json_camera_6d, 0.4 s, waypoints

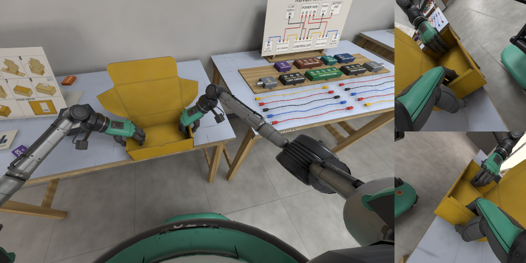R -33 5 655, -2 58 81, -97 20 -16, 3, tips 16 40 122, 19 58 124, 5 59 124, -12 59 120, -27 59 109. L -272 53 616, -1 58 81, -97 20 -16, 36, tips 15 -27 124, 21 -77 126, 4 -78 125, -13 -76 122, -27 -71 109. Base. Head -5 50. Camera 1338, 1 -59 -81
{"right": {"position": [-0.033, 0.005, 0.655], "rotation": [0.254, 0.787, -0.561, -0.967, 0.198, -0.161], "gripper": 0.003, "thumb": [0.016, 0.040, 0.122], "index": [0.019, 0.058, 0.124], "middle": [0.005, 0.059, 0.124], "ring": [-0.012, 0.059, 0.120], "little": [-0.027, 0.059, 0.109]}, "left": {"position": [-0.272, 0.053, 0.616], "rotation": [0.252, 0.788, -0.562, -0.968, 0.197, -0.157], "gripper": 0.036, "thumb": [0.015, -0.027, 0.124], "index": [0.021, -0.077, 0.126], "middle": [0.004, -0.078, 0.125], "ring": [-0.013, -0.076, 0.122], "little": [-0.027, -0.071, 0.109]}, "base": [0.000, 0.000, 0.000], "head": [-0.086, 0.870]}

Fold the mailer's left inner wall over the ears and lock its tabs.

{"right": {"position": [-0.032, 0.013, 0.665], "rotation": [0.248, 0.783, -0.571, -0.969, 0.198, -0.149], "gripper": 0.000, "thumb": [0.021, 0.074, 0.102], "index": [0.020, 0.036, 0.114], "middle": [0.005, 0.048, 0.119], "ring": [-0.012, 0.056, 0.119], "little": [-0.027, 0.057, 0.109]}, "left": {"position": [-0.276, 0.051, 0.614], "rotation": [0.256, 0.783, -0.566, -0.967, 0.199, -0.161], "gripper": 0.031, "thumb": [0.015, -0.031, 0.124], "index": [0.021, -0.077, 0.126], "middle": [0.004, -0.077, 0.125], "ring": [-0.012, -0.076, 0.122], "little": [-0.028, -0.070, 0.109]}, "base": [0.000, 0.000, 0.000], "head": [-0.086, 0.870]}
